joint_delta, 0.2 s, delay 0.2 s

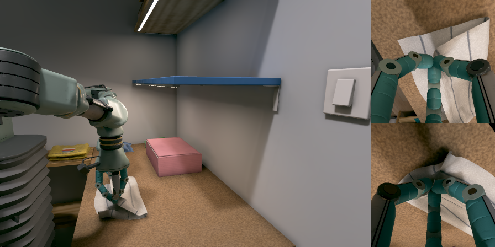R joints 107 38 -116 109 -107 84 118, 475 -186 61, 0 0 -100, -26 97 0, 0, tips 0 -10 146, 5 3 143, -6 6 144. L joints 92 17 -96 103 -121 101 77, 453 21 55, 0 -1 -100, 92 38 0, 0, tips 0 8 143, 8 -3 143, -6 -2 143. Torso joints 265. Base. Camera 529 -835 385, 23 96 -17, 97 -23 1

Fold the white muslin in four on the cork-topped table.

R474512493545464479552500t500510495i491494494m510492493 L474503487542474484525510t500486491i478512484m520510484 B500500500
